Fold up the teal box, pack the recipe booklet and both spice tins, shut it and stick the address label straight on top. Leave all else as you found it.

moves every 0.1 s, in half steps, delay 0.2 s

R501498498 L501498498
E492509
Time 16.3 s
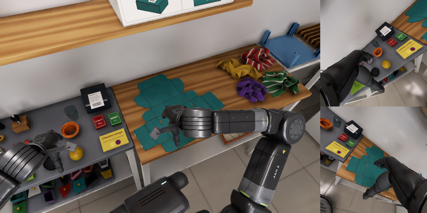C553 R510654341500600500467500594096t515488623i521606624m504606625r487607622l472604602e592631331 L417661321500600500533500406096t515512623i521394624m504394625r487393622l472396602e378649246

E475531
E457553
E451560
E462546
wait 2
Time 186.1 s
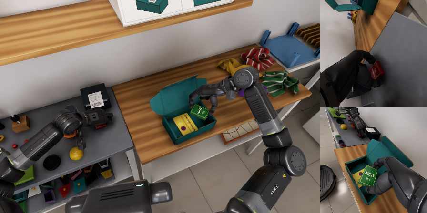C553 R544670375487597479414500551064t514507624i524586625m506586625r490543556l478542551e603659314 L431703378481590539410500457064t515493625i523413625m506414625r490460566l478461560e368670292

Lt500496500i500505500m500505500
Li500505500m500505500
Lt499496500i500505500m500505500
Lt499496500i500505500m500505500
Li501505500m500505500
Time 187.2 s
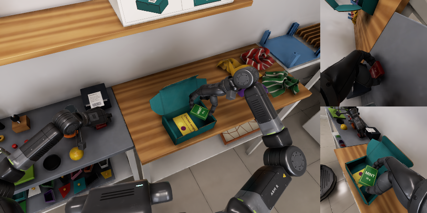C553 R544670375487597479414500551064t515507624i523586625m506586625r490543556l478542551e603659314 L431703378481590540410500457049t515488625i524424625m506423626r490460566l478461560e367670292

Lt501485498i500505499m500507498r500500497l501499498
Lt501478496i499509498m500510497
Lt502478496i499511498m500510497r500500497l501500497
Lt501478496i499513498m500512497r500500497l501500498
Lr500500497l500500498
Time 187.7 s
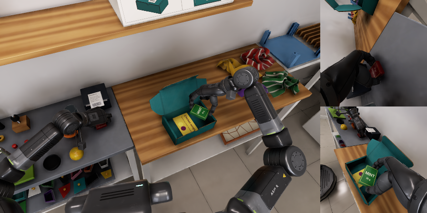C553 R544670375487597479414500551064t515507624i523586625m506586625r490543556l478542551e603659314 L431703378481590540410500457045t515484624i523425625m506425625r490460562l479461556e367670292

Lr500500497l500500498
Lr500500497l500500498
hold
Lr500499497l500499498
L499496494
L504488487
L508472477r500499499l500499498
L511454469e490476496
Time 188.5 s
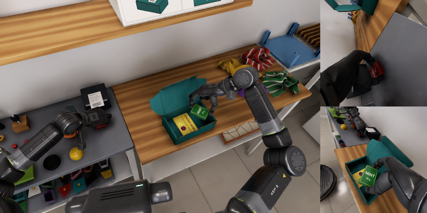C553 R543670375487597479414500551064t515507624i523586625m506586625r490543556l478542551e603659314 L431703377481590539410500457045t515485624i524425625m507425625r490459557l478460553e367669292

L511442469
L511436473t502478496r499499499
L507448481
hold
L501490496
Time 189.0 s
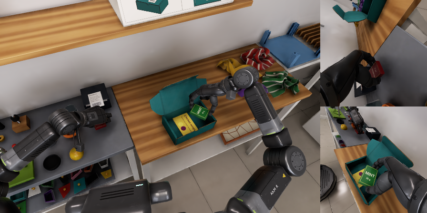C553 R544670375487597479414500551064t515507624i523586625m506586625r490543556l478542551e603659314 L434691371481590540410500457045t515485624i524425625m507425625r490458556l478459551e366664292

L498498498
hold
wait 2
L498454498
L494412497
Rt501534494 L470396495
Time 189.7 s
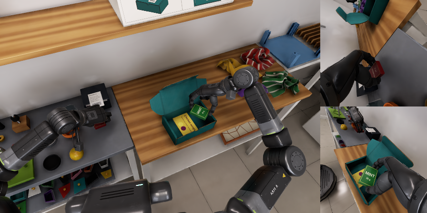C553 R543670375487597479414500551064t515507624i523586625m506586625r490543556l478542551e603659314 L434690371481590539410500457045t515485624i524425625m507425625r490458556l478459551e366662292

L441418490
L409446487
L399468485e464488447
L427486488
hold
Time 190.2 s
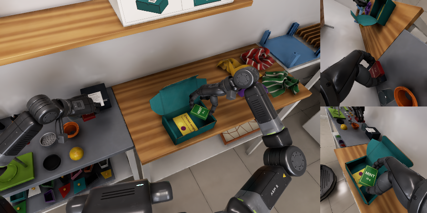C553 R544670375487597479414500551064t513507624i523586625m506586625r490543556l478542551e603659314 L422671369481590539410500457045t515485624i524425625m507425625r490458556l478459551e361656286

hold
hold
hold
L498498498
hold
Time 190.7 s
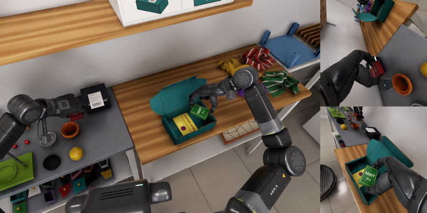C553 R544670375487597479414500551064t513507624i523586625m506586625r490543556l478542551e603659314 L416670368481590539410500457045t515485624i524425625m507425625r490458556l478459551e360655284

L496498497
Rt503534495m500483498
hold
hold
B500498501
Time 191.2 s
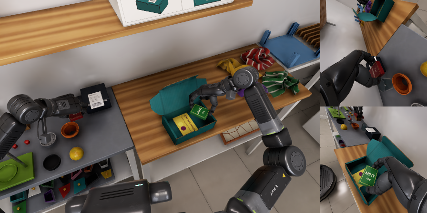C553 R543670375487597479414500551064t514507624i523585625m506586625r490543556l478542551e603659314 L415670368481590539410500457045t515485624i524425625m507425625r490458556l478459551e360655284

B499491504
B497482508
B496472512
B495463515
Rt504535494 B494455519
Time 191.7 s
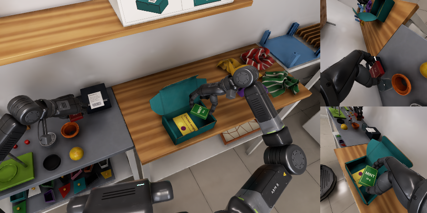C553 R545670376488597478413500549064t514507624i523585625m506586626r490543556l478542551e608659317 L417670367481590539411500455045t515485624i524425625m507425625r490458556l478459551e365655281

B494448522
L502498498 B493442525
B493438526
B492434528
B492433529
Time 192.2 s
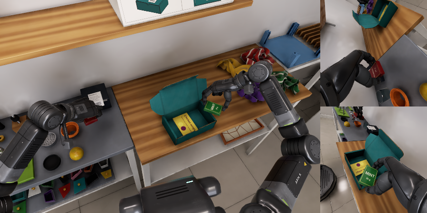C553 R560670381489597478410500544064t515507624i523585625m506586626r490543556l478542551e624659325 L433670364478590538414500449045t515485624i524425625m507425625r490458556l478459551e384655275

B492433529
B492434529
B493438527
B493442525
B494448522
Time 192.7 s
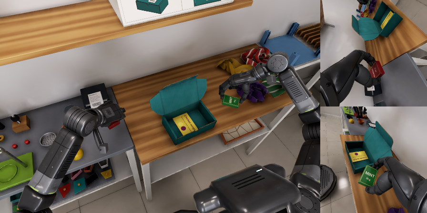C553 R582670391492597477406500533064t515507624i523585625m506586626r490543556l478542551e654659345 L458670359473590535420500440045t515485624i524425625m507425625r490458556l478459551e423655265

B494455519
B495462516
B496470513
B498481509
B499490504
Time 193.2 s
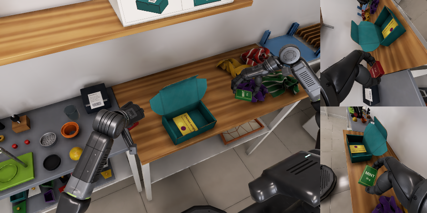C553 R596670399494597476403500526064t515507624i523585625m506586626r490543556l478542551e669659358 L474670359471590533425500434045t515485624i524425625m507425625r490458556l478459551e444655262

hold
hold
hold
hold
hold
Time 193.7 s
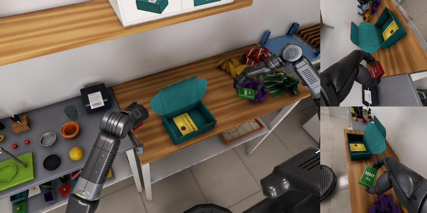C553 R597670400494597476403500525064t515507624i523585625m506586626r490543556l478542551e671659359 L476670358471590532426500433045t515485624i524425625m507425625r490458556l478459551e446655262

Rt502535495
hold
hold
L534504481500508500500
L570508465500518500500
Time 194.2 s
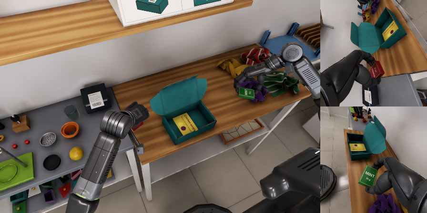C553 R597670401494597476403500525064t515506624i523585625m506585626r490543556l478542551e671659359 L476670359471590533426500433045t515485624i524425625m507425625r490458556l478459551e446655262

L593512463500524500500
L598514476500524500500
L599516497500520500500
L599516512500514500500
L598514523500510500500e523498567
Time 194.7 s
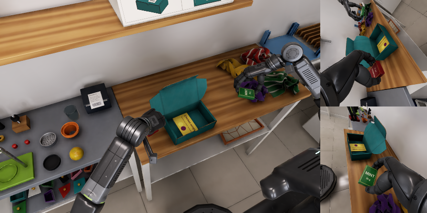C553 R597670400494597476403500525064t515506625i523585625m506585626r490543556l478542551e671659359 L497673353476590537415500447045t515485624i524425625m507425625r490458556l478459551e447657265

L597514524501510498500
Rt501535494i499483499m500484497 L597514524501510498500
L594518525501508498500
L592522531500506500500
L584528538500506500500
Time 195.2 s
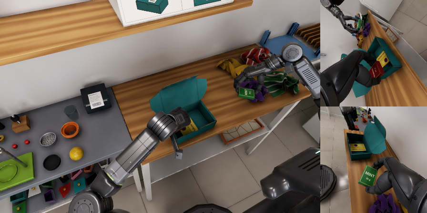C553 R598670401494597476403500525064t514507624i523585626m507586625r490543556l478542551e671659359 L521678360480590539411500454045t515485624i524425625m507425625r490458556l478459551e455658282

L567532554
L549536564
L526524548
hold
L498498499
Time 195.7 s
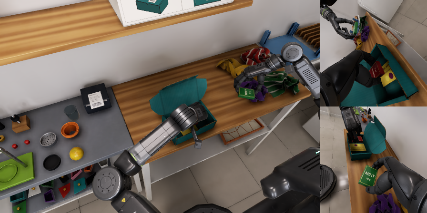C553 R598670401494597476403500525064t514507624i524585626m507586625r490543556l478542551e671659359 L536686373481590539410499456045t515485624i524425625m507425625r490458556l478459551e466661297

L498496495
hold
Rt504535494i499483498
hold
L498496499
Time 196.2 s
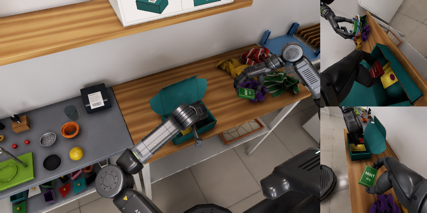C553 R598670401494597476403500525064t514507624i524585626m507586625r490543556l478542551e671659359 L536686373481590539410500456045t515485624i524425625m507425625r490458556l478459551e466661297

hold
hold
hold
L502520496500502500500t503478496m499510498r500499500e497506496
L504542495
L503556495500502500500
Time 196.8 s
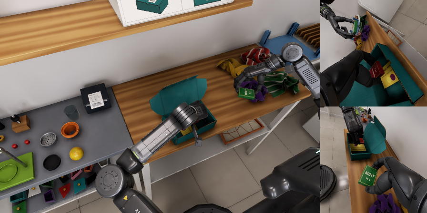C553 R598670401494597476403500525064t515507624i524585625m507586625r490543556l478542551e671659359 L536686373481590539410500456045t515485624i524425625m507425625r490458556l478459551e466661297

L500552496
L497544496
L499534497t501483497i500509498m500508498
L499518497t500494500i500503500m500503500
Lt500501500i500499500m500499500
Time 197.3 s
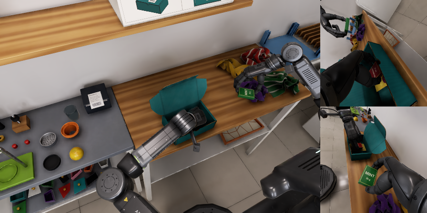C553 R598670401494597476403500525064t515507624i524585625m507586625r490543556l478542551e671659359 L537698373481590539410500457045t516485624i524425625m506426625r490457556l478459551e465668296

L499498497t500501500m500499500
Lt500501500i500498500m500498500
Lt500502500i500498500m500498500
Lt500505500i500494500m500493500r500501501l500501501
Lt499505500i500493500m500492500r500500503l501502503
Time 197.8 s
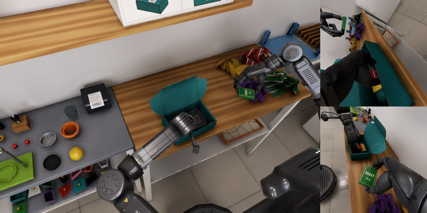C553 R598670401494597476403500525064t515507624i524585625m507586625r490543556l478542551e671659359 L537700373481590539410500457049t516488625i524423625m506424626r490457556l478459551e465669295

Lt499503500r500500504l501502505
Lr500501503
Lt499499500r500503504
Lr500502504l500500502
Lr500501505
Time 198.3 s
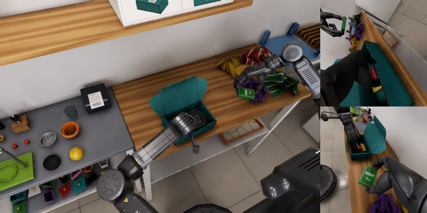C553 R598670401494597476403500525064t515507624i524585625m507586625r490543556l478542551e671659359 L537700373481590539410500457062t515492625i524416626m506416626r490458561l479461556e465669295

Lr500500502l500500502
Lr500500502
Ll501500502
L499488497
L499468497
L501444494
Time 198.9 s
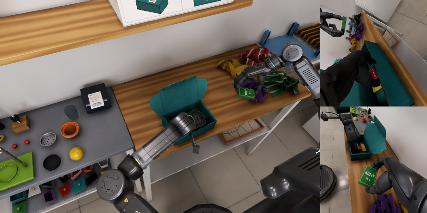C553 R598670401494597476403500525064t515507624i524585625m507586625r490543556l478542551e671659359 L537700373481590539410500457061t515491625i524416625m506415626r490460566l479461559e465668296

L503424488
L500422473
L488432450
R481498484500494500500 L474454430e464472460
R449498462500486500500 L463472420
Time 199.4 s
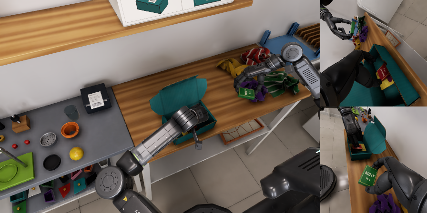C553 R598670401494597476403500525064t515507624i524585625m507586625r490543556l478542551e671659359 L537685370481590539410500457061t515491625i524416625m506415626r490460566l479461559e464661295

R422500445500476500500 L455482436503494495500t500505500i500495500m500495500
R409504441500474500500 L448484470507486486500
R407510444500472500500 L444482502511478477500
R407514449502472501500 L442484514512474475500
R407514453502470501500e429506528 L442482514513472473500
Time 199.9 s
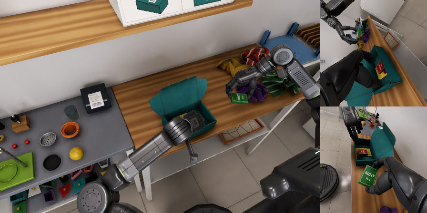C553 R583671391498597475400500510064t515507624i524585625m507586625r490543556l478542551e662662364 L527679357484590541413507452069t515495625i524411626m506411626r490460566l479461559e454661281

R406516455500470500500e423504527 L443482513513472473500
R405518457500470500500e415504524 L441482512513474473500
R404524460500470500500e410510521 L441484512512474475500
R404526465502472501500 L442482514512472475500
R406528468502476501500 L445484513512472475500
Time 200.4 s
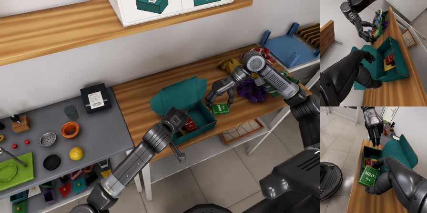C553 R560676380504597476401500484064t515507624i524585625m507586625r490543556l478542551e642663370 L513675361494587548430531436070t515496625i524411626m506411626r490460566l479461559e449666268

R407530477502484501500 L444482515515474474500
R408536493 L445484513515474474500
R428534503 L446484512512474475500
R462520504 L445482513512472475500
L447482514512472475500
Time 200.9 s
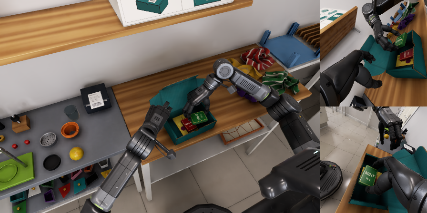C553 R537684376508597477405501470064t515507624i524585625m507586625r490543556l478542551e621666372 L499671365501582557455552427070t515496625i524411626m506411626r490460566l479461559e447670258

L447482512514472476500
R504496500 L447482512514474476500
L447484514512474475500
L456488512510478478500
L480492506
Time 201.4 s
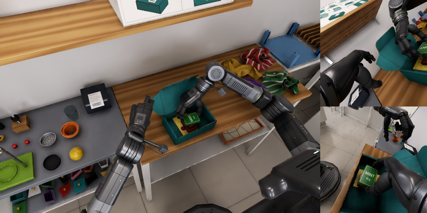C553 R534686376507597478405500470064t515507624i524585625m507586625r490543556l478542551e620666372 L486667369504575566485566426070t515496625i524411626m506411626r490460566l479461559e447675253

L496496500
hold
hold
hold
hold
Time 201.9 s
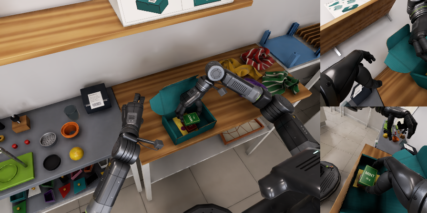C553 R534686376507597478405500470064t515507624i524585625m507586625r490543556l478542551e620666372 L481666371505572569495569428070t515496625i524411626m506411626r490460566l479461559e448677253

L504498500
R504498500 L506498501
hold
L505498498
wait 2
R508512497
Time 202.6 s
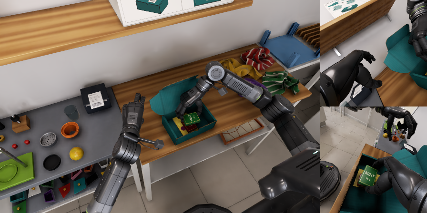C553 R534686376507597478405500470064t515507624i524585625m507586625r490543556l478542551e621666372 L482666371505572569495569428070t515496625i524411626m506411626r490460566l479461559e448677253

R512528497
R512540497
R505538498
R503532499t504535494m499483496e504510497
R501522498t503527497i499487499m499487498
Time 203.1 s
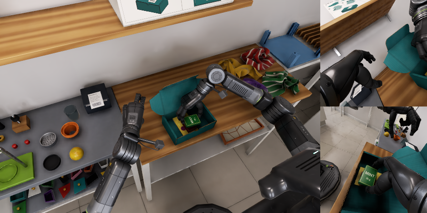C553 R536691376507597477405500470064t515507624i524585625m507586625r490543556l478542551e623670371 L482666371505572569495569428070t515496625i524411626m506411626r490460566l479461559e448677253

R503512499t501509500i500496500m500496500
Rt499500500i500501500m500501500 L503498499
Rt499499500i500501500m500501500
Rt499499500i500502500m500502500
Rt499498500i500502500m500502500
